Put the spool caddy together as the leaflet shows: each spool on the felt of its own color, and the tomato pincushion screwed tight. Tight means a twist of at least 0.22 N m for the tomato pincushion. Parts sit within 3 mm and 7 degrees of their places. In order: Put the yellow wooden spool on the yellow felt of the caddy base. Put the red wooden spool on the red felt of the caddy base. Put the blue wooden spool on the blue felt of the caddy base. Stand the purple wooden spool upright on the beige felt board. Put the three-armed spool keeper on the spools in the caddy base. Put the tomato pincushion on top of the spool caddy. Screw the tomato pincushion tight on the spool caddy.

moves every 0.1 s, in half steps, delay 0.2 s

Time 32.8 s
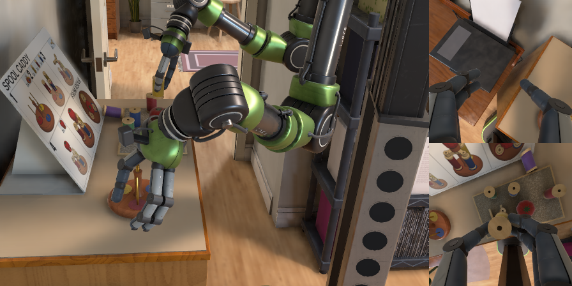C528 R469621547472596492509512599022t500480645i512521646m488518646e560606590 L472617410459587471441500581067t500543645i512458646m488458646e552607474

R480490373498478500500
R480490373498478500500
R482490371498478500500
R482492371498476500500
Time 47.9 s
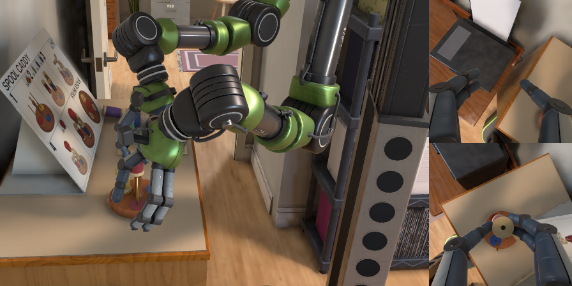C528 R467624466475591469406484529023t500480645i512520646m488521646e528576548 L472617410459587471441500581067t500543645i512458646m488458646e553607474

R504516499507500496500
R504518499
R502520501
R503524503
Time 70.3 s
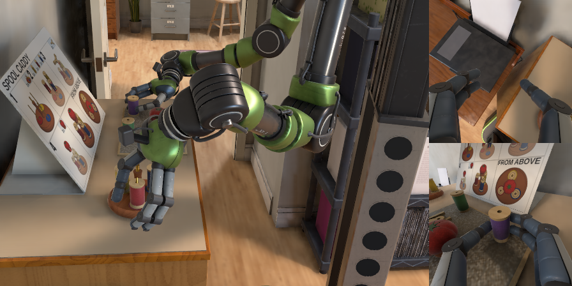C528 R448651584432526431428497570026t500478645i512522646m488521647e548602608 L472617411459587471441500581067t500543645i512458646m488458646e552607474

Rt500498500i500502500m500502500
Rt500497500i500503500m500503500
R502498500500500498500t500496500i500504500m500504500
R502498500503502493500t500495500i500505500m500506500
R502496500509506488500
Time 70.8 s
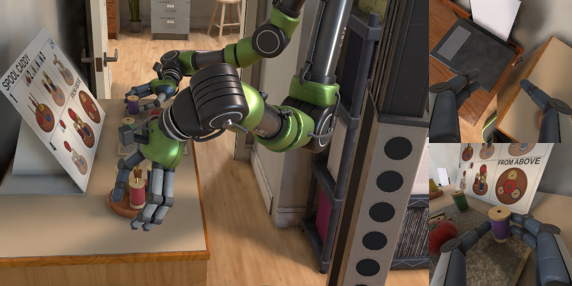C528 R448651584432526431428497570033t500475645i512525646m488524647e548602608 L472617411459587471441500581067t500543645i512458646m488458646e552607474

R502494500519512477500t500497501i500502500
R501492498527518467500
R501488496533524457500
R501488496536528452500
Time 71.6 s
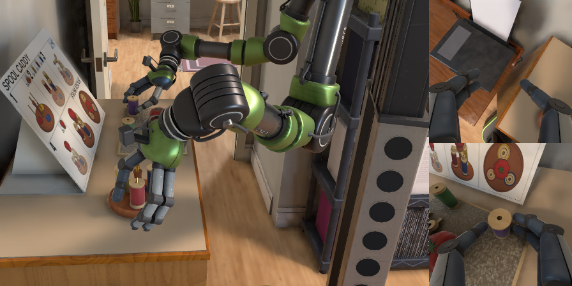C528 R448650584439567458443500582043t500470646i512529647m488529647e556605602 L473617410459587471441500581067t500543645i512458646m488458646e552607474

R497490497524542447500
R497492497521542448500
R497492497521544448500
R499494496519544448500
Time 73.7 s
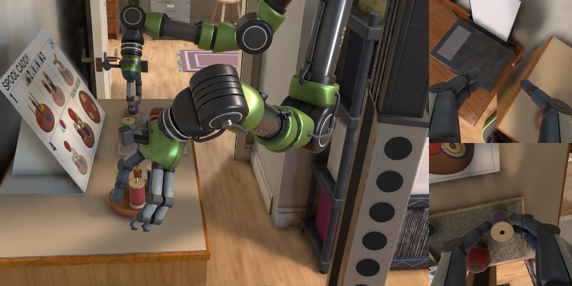C528 R447649583500600507498493600028t500478646i512523647m488523647e534596597 L472617410459587471441500581067t500543645i512458646m488458646e552607474

Rt500506498i500497499m500496499
Rt500511495i500493497m500492497
Rt500514494i500490497m500489496
Ri500490497
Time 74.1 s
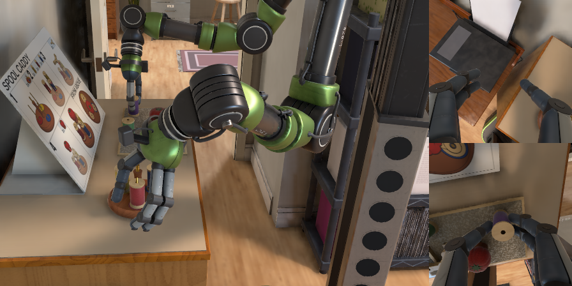C528 R447649583500600507498493600024t500480646i512521647m488522647e534596597 L472617410459587471441500581067t500543645i512458646m488458646e552607474

R502494501m500488497
R502492501500494502500t500512496
R502490501501484506500m500488496
R502488501501468514500
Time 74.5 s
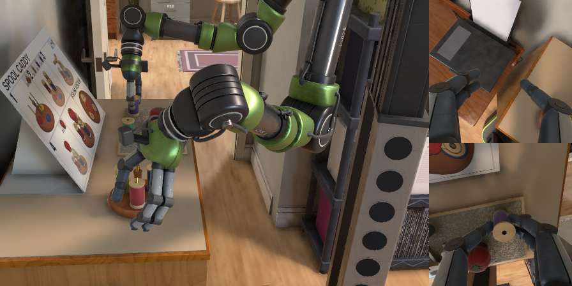C528 R447648583500600507498493600023t500481645i512521646m488522647e534596597 L472617410459587471441500581067t500543645i512458646m488458646e552607474

R504484499501448520500
R504482499504432528500
R504482499508422533500
R505484497511418537500
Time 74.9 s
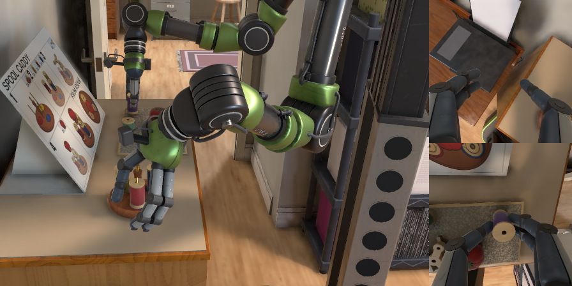C528 R447646583487599506472490596023t500481645i512521646m488521647e536597596 L472617410459587471441500581067t500543645i512458646m488458646e552607474

R505486497515418538500
R505488497521418538500
R505492497526418539500
R505494495531418536500
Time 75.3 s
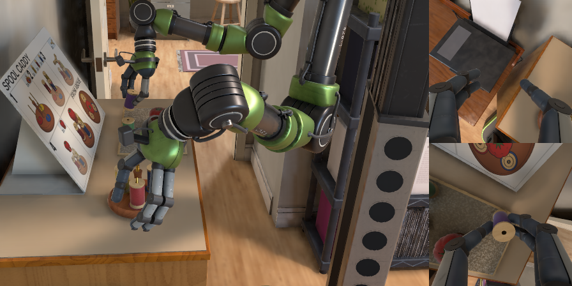C528 R447644582466594503439475575023t500481645i512521646m488521647e540600596 L472617410459587471441500581067t500543645i512458646m488458646e552607474

R505494495535420535500
R503496495540420530500
R503498495543420525500
R503502495547420518500
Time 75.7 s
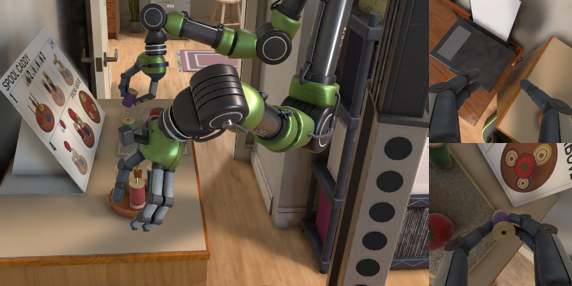C528 R447643581444583497420447527023t500481645i512521646m488521647e548603594 L472617410459587471441500581067t500543645i512458646m488458646e552607474

R503502495550420511500
R503504495549420501500
R503504495550422492500
R501506494547422483500
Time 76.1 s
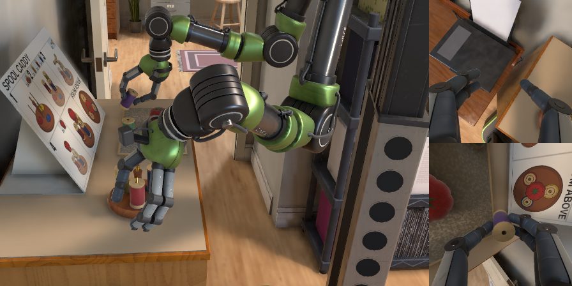C528 R447643580440580492424441472023t500481645i512521646m488521647e551604592 L472617410459587471441500581067t500543645i512458646m488458646e552607474

R499506494545422473500
R498508492539422466500
R498510492534424459500
R498512492528426452500
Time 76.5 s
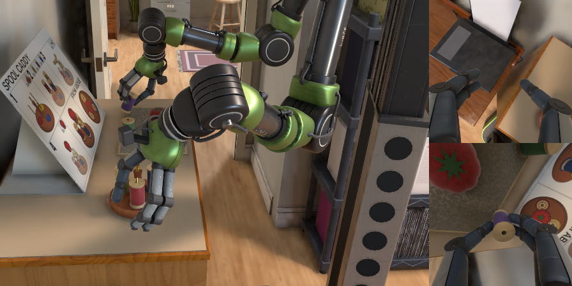C528 R447645579456589490442464427023t500481645i512521646m488521647e544601589 L472617410459587471441500581067t500543645i512458646m488458646e552607474

R497512495521432450500
R497510497516442453500
R498506499510456463500
R500504498507472476500
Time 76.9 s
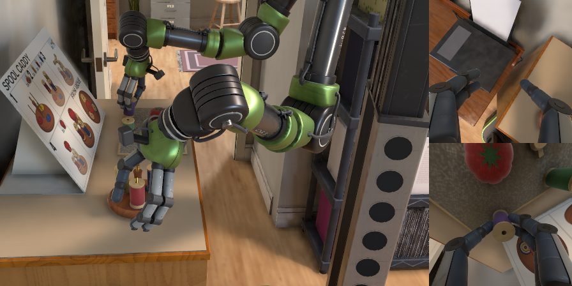C528 R446647577484598491468486406023t500481645i512521646m488521647e536597586 L472617410459587471441500581067t500543645i512458646m488458646e552607474

R502504500
R504504501501494496500
hold
R502502501
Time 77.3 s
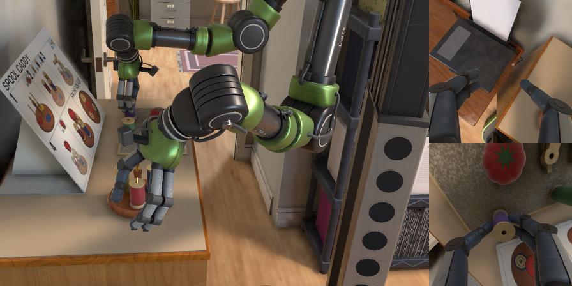C528 R446648577499600494482494402023t500481645i512521646m488521647e528592584 L472617410459587471441500581067t500543645i512458646m488458646e552607474

hold
hold
R502498501
Rt500509497i500492497m500491497
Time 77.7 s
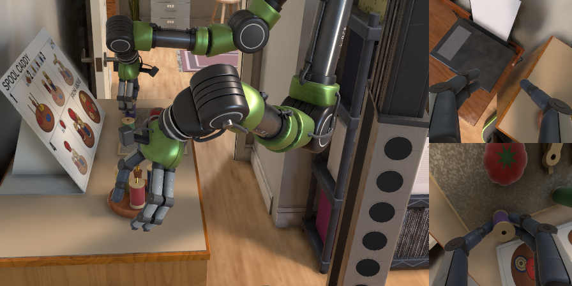C528 R446649577499600494483494402023t500481645i512521646m488521647e528592584 L472617410459587471441500581067t500543645i512458646m488458646e552607474

Rt500503499i500497499m500497499
Rt500499500i500501500m500501500
Rt500498500i500502500m500502500
Rt500497500i500503500m500503500
Rt500496500i500504500m500504500
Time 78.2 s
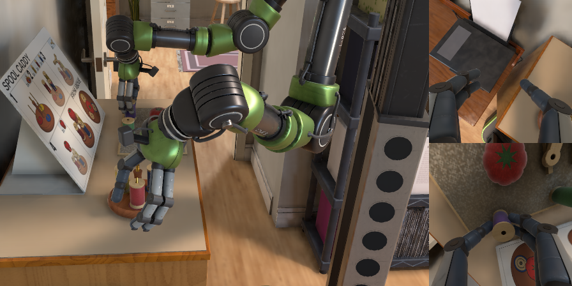C528 R446649577499600493483493402026t500479645i512522646m488523647e528592584 L472617410459587471441500581067t500543645i512458646m488458646e552607474

R502496501499500502500t500493500i500506500m500505500
R502482501498500511500i500504500m500503500
R505464503497502521500
R512446499492510535500
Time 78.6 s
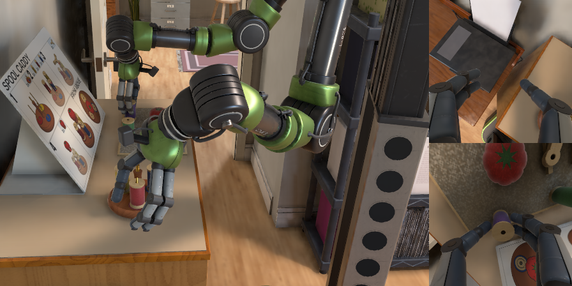C528 R446648577499600493483493402037t500473645i512527646m488527647e529592584 L472617410459587471441500581067t500543645i512458646m488458646e552607474

R519436495484520547500
R530446489477538551500
R537462483468554547500
R540478478458562541500
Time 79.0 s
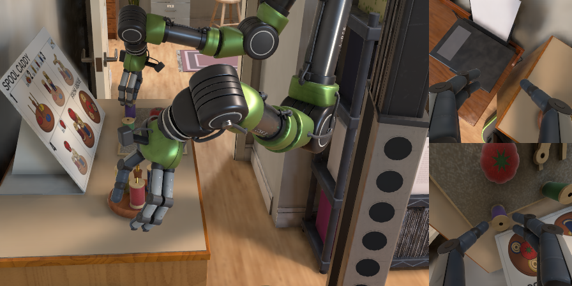C528 R447640576477597489478483404040t500471645i512528646m488528647e541600587 L472617410459587471441500581067t500543645i512458646m488458646e552607474

R542486476451564536500
R542490476446564531500
R543492475440562524500
R543492475436562517500
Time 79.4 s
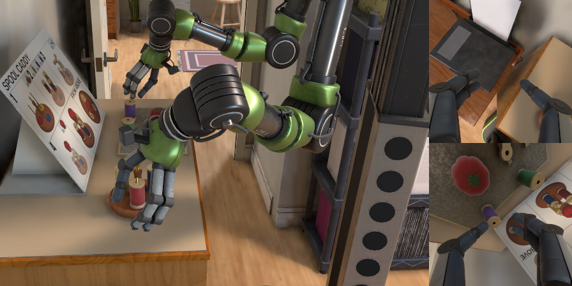C528 R452636572451585481457458420040t500471645i512528646m488528647e552604590 L473617410459587471441500581067t500543645i512458646m488458646e552607474

R545492473434560507500
R543492473434560497500
R543494473435558487500
R541494472439558475500
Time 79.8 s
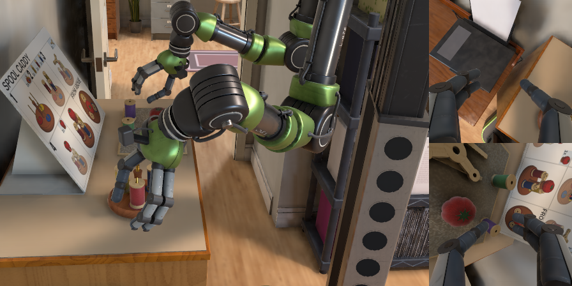C528 R460634567433569474439428467040t500471645i512528646m488528647e568608594 L473617410459587471441500581067t500543645i512458646m488458646e552607474

R541496472443558466500
R539496472449558459500
R537496473456560451500
R537496473465560447500
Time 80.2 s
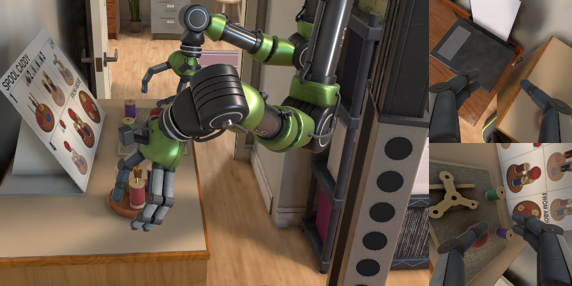C528 R466633562433570474426435517040t500471645i512528646m488528647e572608595 L472617410459587471441500581067t500543645i512458646m488458646e552607474

R535498473470560443500
R533502474479562439500
R531506474486564440500
R529514477494562442500
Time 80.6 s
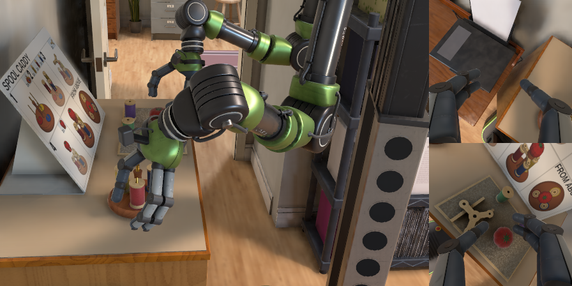C528 R473633557449583480424467555040t500471645i512528646m488528647e567608594 L472617410459587471441500581067t500543645i512458646m488458646e552607474

R528520479502558446500
R523520482504548456500
R518518488505536468500
R511514493502520481500
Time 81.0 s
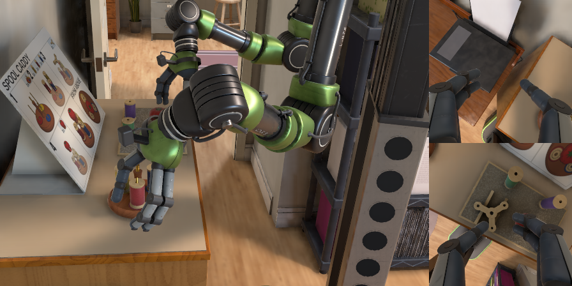C528 R477636553471595490439490579040t500471645i512528646m488528647e563607592 L472617410459587471441500581067t500543645i512458646m488458646e552607474

R508512498
R504508501
hold
hold
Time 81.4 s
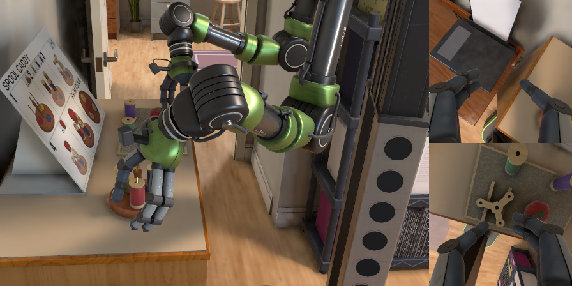C528 R479639551485599495451497587040t500471645i512528646m488528647e560606591 L472617410459587471441500581067t500543645i512458646m488458646e552607474

hold
Rt500505500i500495500m500495500
R503502503
R503512503t500505500m500495500
R503526503t500501500i500499500m500498500
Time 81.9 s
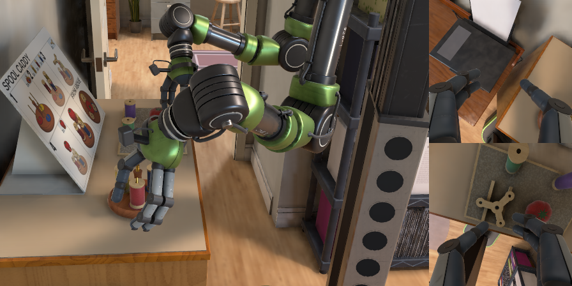C528 R479639551485599495451497587035t500473645i512526646m488526647e560606591 L472617410459587471441500581067t500543645i512458646m488458646e552607474

R502546501t500505499i500496499m500495499
R502560501t500502500i500499500m500498500
R502558501t500505499i500496500m500495499
R503548503t500499501i500500501m500501501
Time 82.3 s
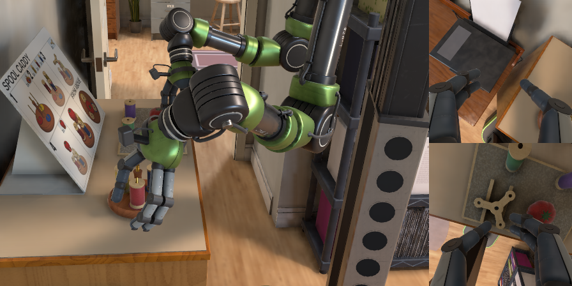C528 R479643551485599495451497587029t500477645i512523646m488522647e561606592 L472617410459587471441500581067t500543645i512458646m488458646e552607474

R503532503m500502500
R503518503500502502500
R502508501m500501500
Rt500499500
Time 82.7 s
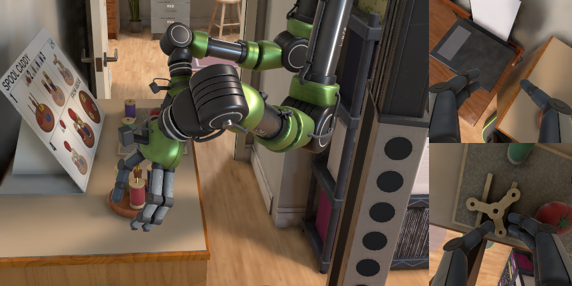C528 R479652551485599495451497587025t500479645i512521647m488521647e562607592 L472617410459587471441500581067t500543645i512458646m488458646e552607474

R502500501500500500500
hold
R502498501
hold
Rt500506500i500494500m500495500
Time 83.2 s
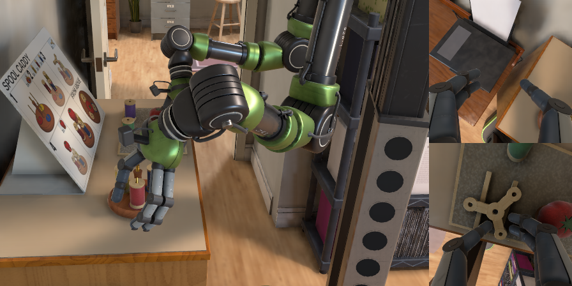C528 R479653552484599496452496588027t500477646i512522647m488522647e563607592 L472617410459587471441500581067t500543645i512458646m488458646e552607474

hold
Rt500506500i500494500m500495500
Rt500506500i500494500m500495500
Rt500503500i500494500m500495500
Rt500503499i500497499m500498499
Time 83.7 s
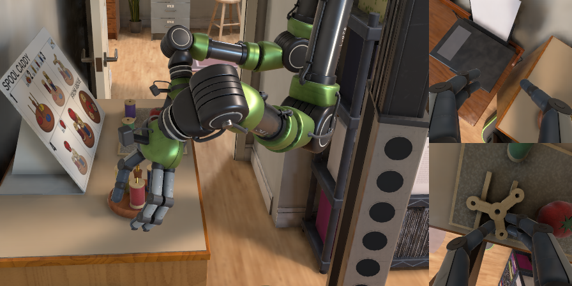C528 R479653552484599495452496588016t500484646i512516647m488517647e563607592 L472617410459587471441500581067t500543645i512458646m488458646e552607474

Rt500506497i500495497m500496498
Rt500510495i500492496m500493497
R502492501t500510496m500492497
R502476501
R502450501t500508497
